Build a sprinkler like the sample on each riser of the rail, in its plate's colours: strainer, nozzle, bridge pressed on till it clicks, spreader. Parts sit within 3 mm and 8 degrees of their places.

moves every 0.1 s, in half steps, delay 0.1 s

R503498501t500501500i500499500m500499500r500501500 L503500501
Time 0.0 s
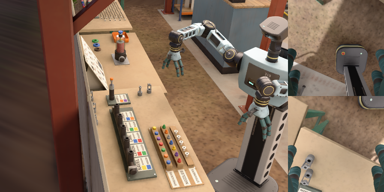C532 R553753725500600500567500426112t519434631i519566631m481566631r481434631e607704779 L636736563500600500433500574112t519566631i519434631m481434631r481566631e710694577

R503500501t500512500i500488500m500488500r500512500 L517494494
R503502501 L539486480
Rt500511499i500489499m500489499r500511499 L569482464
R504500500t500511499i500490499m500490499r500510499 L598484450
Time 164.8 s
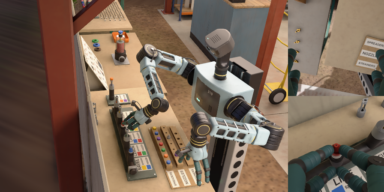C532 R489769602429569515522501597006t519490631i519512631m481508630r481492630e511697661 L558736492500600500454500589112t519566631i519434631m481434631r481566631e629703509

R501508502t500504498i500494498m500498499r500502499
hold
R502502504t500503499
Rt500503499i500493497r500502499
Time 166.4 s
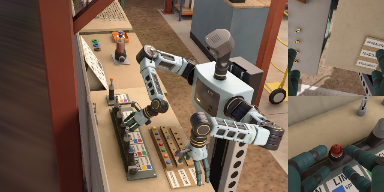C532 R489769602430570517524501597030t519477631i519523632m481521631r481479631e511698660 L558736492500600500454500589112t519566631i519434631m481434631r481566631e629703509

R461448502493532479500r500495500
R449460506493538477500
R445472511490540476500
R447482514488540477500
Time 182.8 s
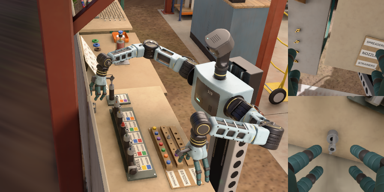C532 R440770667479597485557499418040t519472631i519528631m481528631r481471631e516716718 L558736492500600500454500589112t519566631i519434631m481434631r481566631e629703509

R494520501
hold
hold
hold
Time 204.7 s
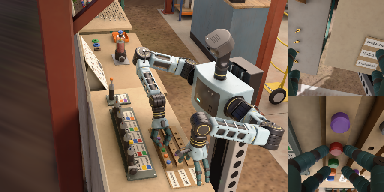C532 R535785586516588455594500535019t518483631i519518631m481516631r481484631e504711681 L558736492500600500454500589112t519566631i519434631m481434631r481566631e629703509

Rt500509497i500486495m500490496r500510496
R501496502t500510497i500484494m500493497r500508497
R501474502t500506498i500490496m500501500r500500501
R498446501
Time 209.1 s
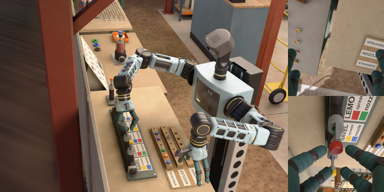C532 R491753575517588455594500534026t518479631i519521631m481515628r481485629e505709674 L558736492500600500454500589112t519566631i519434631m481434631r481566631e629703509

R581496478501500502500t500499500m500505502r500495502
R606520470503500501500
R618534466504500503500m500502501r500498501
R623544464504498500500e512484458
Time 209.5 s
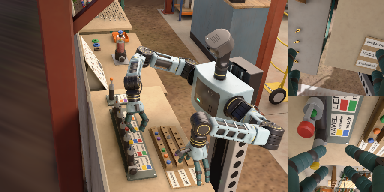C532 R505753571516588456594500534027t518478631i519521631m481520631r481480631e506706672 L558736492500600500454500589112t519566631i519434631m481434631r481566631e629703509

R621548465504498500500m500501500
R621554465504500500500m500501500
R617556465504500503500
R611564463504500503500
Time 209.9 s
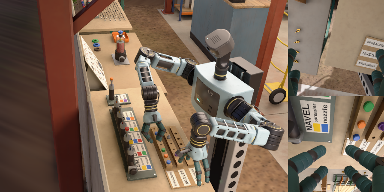C532 R525761564515590458594500534027t518478631i519521631m481521631r481479631e508703664 L558736492500600500454500589112t519566631i519434631m481434631r481566631e629703509

R598570463
R570572466502500499500
R543566474
R518544486
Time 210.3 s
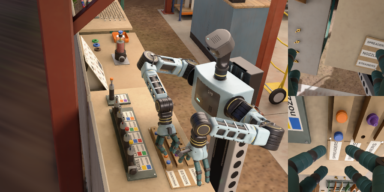C532 R541773557514591460594500534027t518478631i519521631m481521631r481479631e512703652 L558736492500600500454500589112t519566631i519434631m481434631r481566631e629703509

hold
R501504502
hold
hold
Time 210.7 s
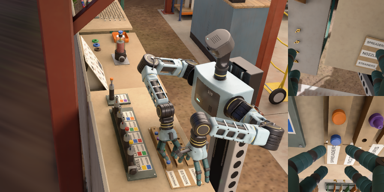C532 R542777556515591460594500534027t518478631i519521631m481521631r481479631e513706649 L558736492500600500454500589112t519566631i519434631m481434631r481566631e629703509

R504516494
R506532486
R506542486
R507538492
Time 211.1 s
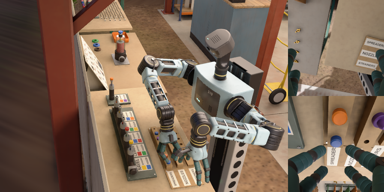C532 R542781554515591460594500534027t518478631i519521631m481521631r481479631e513707647 L558736492500600500454500589112t519566631i519434631m481434631r481566631e629703509

R504524498
hold
hold
Rt500504500i500496500m500496500r500505500
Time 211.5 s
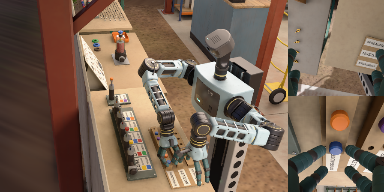C532 R543785553515591460594500534027t518478631i519521631m481521631r481479631e514710645 L558736492500600500454500589112t519566631i519434631m481434631r481566631e629703509

R501500502
Rt500504500i500496500m500496500r500505500
Rt500504500i500496500m500496500r500504500
Rt501500500i500499500m500499500r500501500
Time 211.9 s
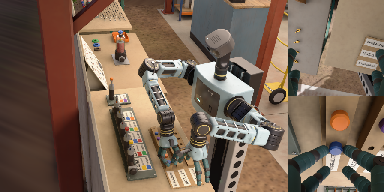C532 R543785553515591460594500534019t518482631i519518631m481517631r481484631e514710645 L558736492500600500454500589112t519566631i519434631m481434631r481566631e629703509

Rt500505498i500492497m500492497r500508497
Rt500508497i500487495m500488495r500513495
Rt500509497i500487495m500488495r500513495
R500494504t500506498i500490497m500495498r500505498
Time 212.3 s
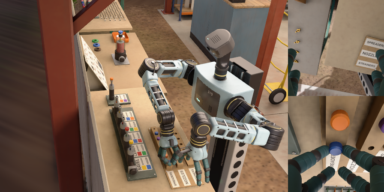C532 R543785553515591460594500534015t518484630i519515630m481509628r481493628e514710645 L558736492500600500454500589112t519566631i519434631m481434631r481566631e629703509

R500472504m500499500
R498444505
R483416515
R465400532
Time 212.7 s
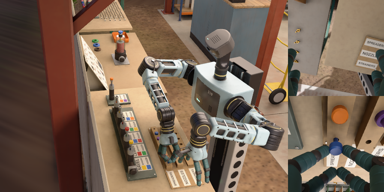C532 R543780553515591460594500534015t518484630i519516630m481508628r481494628e514708646 L558736492500600500454500589112t519566631i519434631m481434631r481566631e629703509

R439402552t500507498i500488496m500496499r500504499
R421412565t500509497i500485494m500493497r500506497
R407428577t500510496i500483493m500491496r500508496
R403436582t500512495i500481491m500490495r500510494
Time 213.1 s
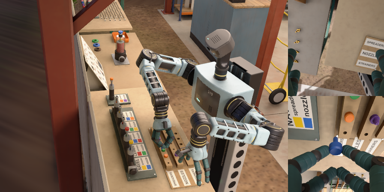C532 R532764562514590460594500534014t518484630i519515630m481507628r481495628e511703657 L558736492500600500454500589112t519566631i519434631m481434631r481566631e629703509

R399442584t500513495i500479490m500488494r500512493
R397446584t500514494i500478489m500487493r500513493
R395448585
R395452585e496502572
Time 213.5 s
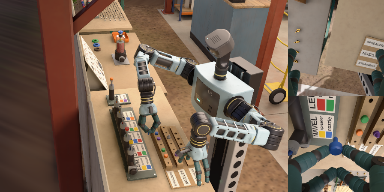C532 R515754575515590460594500534014t518485630i519515630m481506627r481495627e507702673 L558736492500600500454500589112t519566631i519434631m481434631r481566631e629703509

R394454586
R394458586
R397466584
R404478581
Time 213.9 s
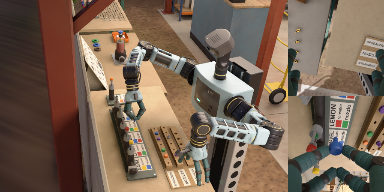C532 R497746590515590460594500534014t518485630i519515630m481506627r481495627e507703685 L558736492500600500454500589112t519566631i519434631m481434631r481566631e629703509

R427500563
R451518541
R477520521
Rt500509497i500485494m500494497r500506497
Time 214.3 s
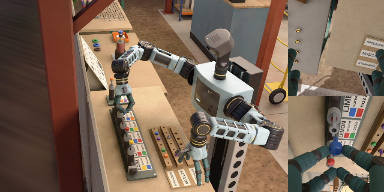C532 R485746599515590460594500534014t518485630i519515630m481506627r481495627e507706691 L558736492500600500454500589112t519566631i519434631m481434631r481566631e629703509

Rt500505499i500491497m500500501r500501500
R502500504501500502500
Rm500499500
Rm500498499
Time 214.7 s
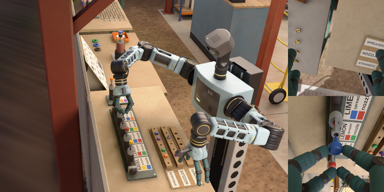C532 R485747600514591460594500534015t518484630i519515630m481508629r481494628e507706692 L558736492500600500454500589112t519566631i519434631m481434631r481566631e629703509

R503500501
R505500497
R505504497
R504508500
R502512504
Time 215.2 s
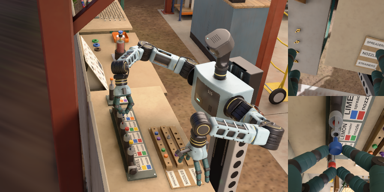C532 R485747599514591460594500534015t518484631i519515630m481508628r481494628e507706692 L558736492500600500454500589112t519566631i519434631m481434631r481566631e629703509

R502514504
R502520504
R501524502
R501524502
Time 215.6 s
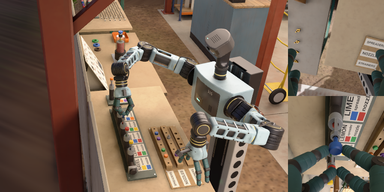C532 R485750599514591460594500534015t518484631i519515630m481508628r481494628e507707692 L558736492500600500454500589112t519566631i519434631m481434631r481566631e629703509

R501520502
R502512504
R502506504
hold
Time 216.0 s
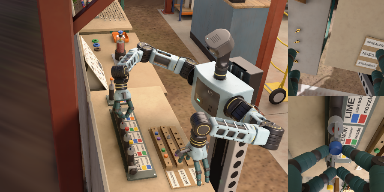C532 R485753599514591460594500534015t518484631i519515630m481508628r481494628e506709692 L558736492500600500454500589112t519566631i519434631m481434631r481566631e629703509

hold
hold
R501500502t500503499i500495498m500499499r500501499
R501502502t500499500i500499500m500501500r500501500
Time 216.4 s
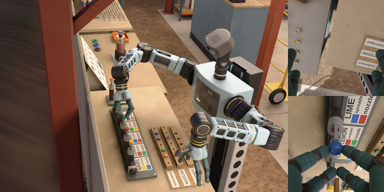C532 R485754599514591460594500534015t518484631i519515630m481508628r481494628e506709692 L558736492500600500454500589112t519566631i519434631m481434631r481566631e629703509

Rt500498500i500502500m500502500r500498500
Rt500496500i500504500m500504500r500495500
Rt500496500i500505500m500504500r500495500
R504498503t500498500i500503500m500506501r500493501
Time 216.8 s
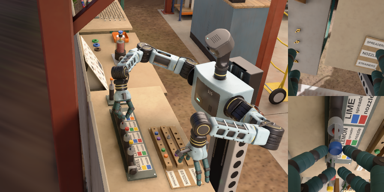C532 R485754599514591460594500534021t518481631i519518631m481510628r481491628e506709692 L558736492500600500454500589112t519566631i519434631m481434631r481566631e629703509

R509484500i500502500m500507502r500491502
R522470495m500507502r500491502
R551476485499502498500t500499500i500501500m500506502r500493502
R581496474497504499500e504482495
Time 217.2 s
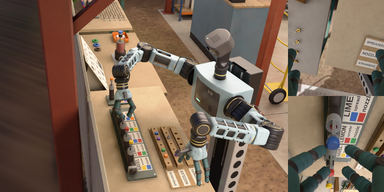C532 R487751599514591460594500534025t518479631i519521631m481518630r481482630e506708692 L558736492500600500454500589112t519566631i519434631m481434631r481566631e629703509

R606520466497506499500m500503501
R619534464495506498500
R624542461495506498500r500499500
R624548461494506496500
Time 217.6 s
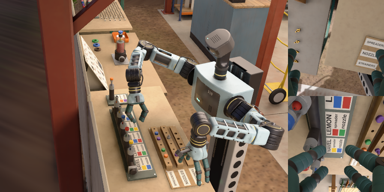C532 R504754592513590458595501531027t518478631i519521631m481521631r481480631e507706692 L558736492500600500454500589112t519566631i519434631m481434631r481566631e629703509

R623552459494506496500
R619558461494506496500
R611564458495506498500
R600572458496506497500e499494424
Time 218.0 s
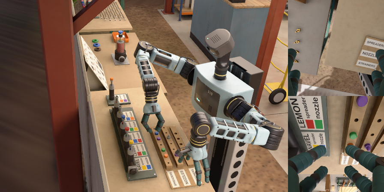C532 R524763585512588455596500527027t518478631i519521631m481521631r481479631e507704686 L558736492500600500454500589112t519566631i519434631m481434631r481566631e629703509

R573572462e499500428
R544566473497502499500
R520544485
hold
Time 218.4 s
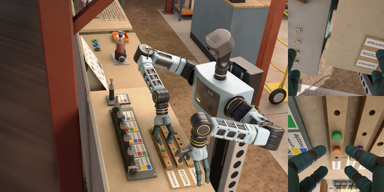C532 R536775578512588454597500525027t518478631i519521631m481521631r481479631e506704674 L558736492500600500454500589112t519566631i519434631m481434631r481566631e629703509

R501506502
hold
hold
R505518493
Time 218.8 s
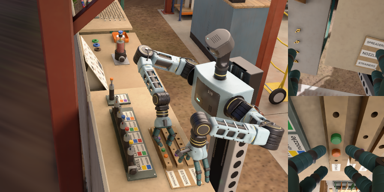C532 R536777578512588453597500524027t518478631i519521631m481521631r481479631e506705673 L558736492500600500454500589112t519566631i519434631m481434631r481566631e629703509

R506534486
R507544483
R503540489
R503526496
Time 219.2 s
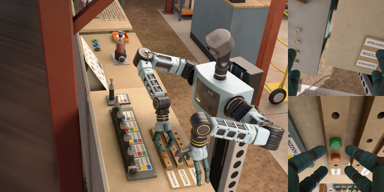C532 R537782575512588453597500525027t518478631i519521631m481521631r481479631e506707669 L558736492500600500454500589112t519566631i519434631m481434631r481566631e629703509

hold
hold
R502500504t500504500i500496500m500494499r500504500
Rm500494499
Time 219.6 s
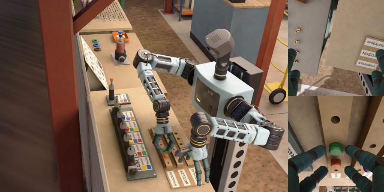C532 R537785575512588453597500524027t518478631i519521631m481521631r481479631e506708668 L558736492500600500454500589112t519566631i519434631m481434631r481566631e629703509

Rt500504500i500496500m500495500r500504500
Rt500499500i500501500m500496500r500504500
Rt500502499i500496499m500497499r500503499
Rt500505498i500491497m500493497r500507497
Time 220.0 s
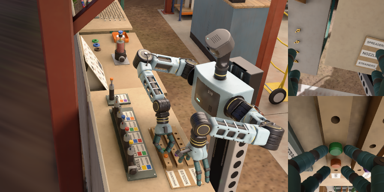C532 R537785575512588453597500524022t518481631i519519631m481515631r481484631e506708668 L558736492500600500454500589112t519566631i519434631m481434631r481566631e629703509

R502496504r500506498
R502476504t500505499i500492498m500495498r500505498
R498452505t500505499i500492498m500496499r500504499
R489422513t500506498i500491497m500496498r500505498
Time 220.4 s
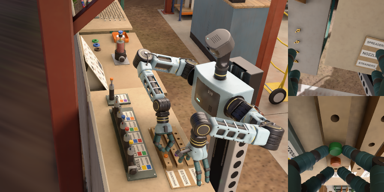C532 R537783575512588453597500524016t518483630i519515630m481509628r481490628e506708668 L558736492500600500454500589112t519566631i519434631m481434631r481566631e629703509

R473406525t500506498m500497499r500504499
R452406543t500507498i500489496m500496499r500504499
R433416557t500509497i500487495m500495498r500505498
R419430569t500510497i500485494m500493497r500507497
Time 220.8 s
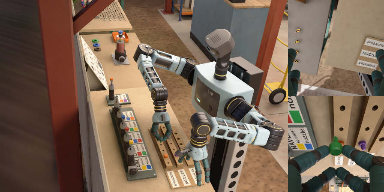C532 R532768580511588453597501524015t518484630i519515630m481506628r481493628e506704676 L558736492500600500454500589112t519566631i519434631m481434631r481566631e629703509

R412440574t500511496i500483493m500492496r500508496e508506595
R410446578t500511496i500482492m500491496r500509496e513510590
R408448579t500512496i500480492m500490495r500510495e515512582
R406450580i500479491m500489495r500511495e516516575
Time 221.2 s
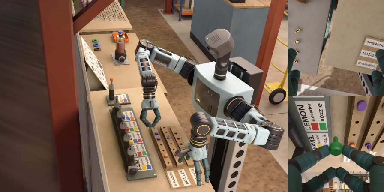C532 R517758592512587453597500524014t518485630i519515630m481505627r481494627e508704692 L558736492500600500454500589112t519566631i519434631m481434631r481566631e629703509

R406454580t500514495i500478490m500488494r500512494e518514565
R406456580t500515494i500477489m500487493r500513493
R404458581
R403460582
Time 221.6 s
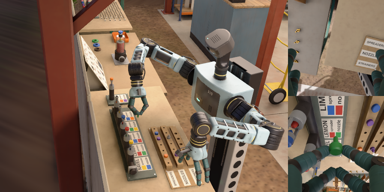C532 R501750605512587453597500525013t518485630i519515630m481505627r481494627e511707705 L558736492500600500454500589112t519566631i519434631m481434631r481566631e629703509

R404466581
R408474579
R418484572
R438502554
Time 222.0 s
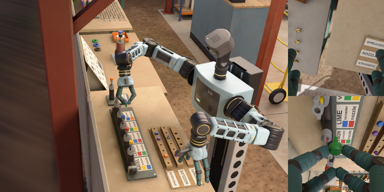C532 R485744618512587453597500525013t518485630i519515630m481505627r481494627e513710711 L558736492500600500454500589112t519566631i519434631m481434631r481566631e629703509

R461518534
R482520518
R493512508t500510497i500484494m500493497r500507497
Rt500506498i500490497m500499500r500501500
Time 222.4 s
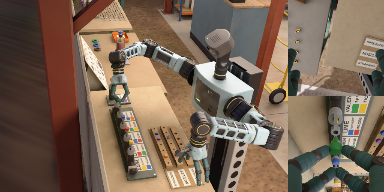C532 R478746624512587453597500525014t518485630i519515630m481505627r481494627e514712713 L558736492500600500454500589112t519566631i519434631m481434631r481566631e629703509

hold
hold
Ri500489496
hold
R503500501
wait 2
R504498498
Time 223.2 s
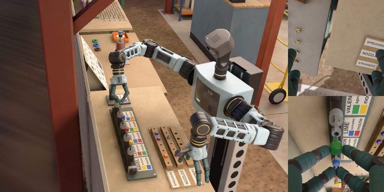C532 R478747624512588453597500524015t518485630i519516631m481506628r481493628e514712713 L558736492500600500454500589112t519566631i519434631m481434631r481566631e629703509

R505500497
R505502497
R504508500
R503512501
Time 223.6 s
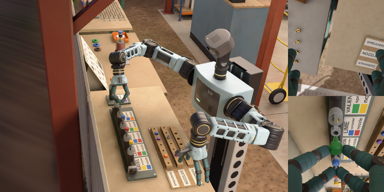C532 R479747624512588453597500525015t518485630i519516631m481506628r481493628e514712713 L558736492500600500454500589112t519566631i519434631m481434631r481566631e629703509

R503514501
R503520501
R501524502
R501524502
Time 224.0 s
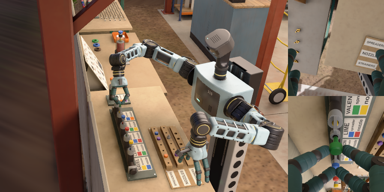C532 R479750623512588453597500524015t518485630i519516631m481506628r481493628e514712713 L558736492500600500454500589112t519566631i519434631m481434631r481566631e629703509

R501520502
R503512501
R503506501
hold
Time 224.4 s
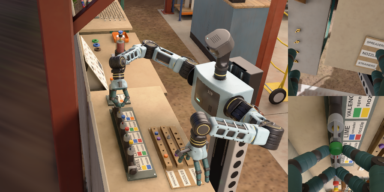C532 R479753623512588453597500524015t518485630i519516631m481506628r481493628e514714714 L558736492500600500454500589112t519566631i519434631m481434631r481566631e629703509

hold
hold
R501500502t500503499i500495498m500499499r500501499
R501502502t500501500i500501500m500501500r500501500
Rt500498500i500502500m500502500r500498500
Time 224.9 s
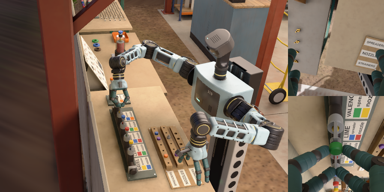C532 R479753624512588453597500525016t518484630i519516631m481506628r481492628e514714714 L558736492500600500454500589112t519566631i519434631m481434631r481566631e629703509

R503502501t500496500i500504500m500504500r500496500
Rt500494500i500505500m500509501r500491501
R503498501i500503500m500511502r500490502
R509484500t500498500m500510502r500491502e501488497
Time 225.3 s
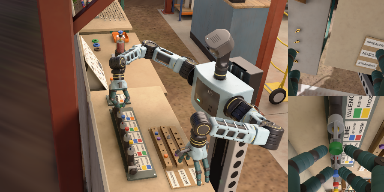C532 R479754623512588453597500524025t518479631i519521631m481513629r481487629e514714714 L558736492500600500454500589112t519566631i519434631m481434631r481566631e629703509

R520470499
R548476493500498500500m500504501r500496501
R577494487
R604520483499494498500
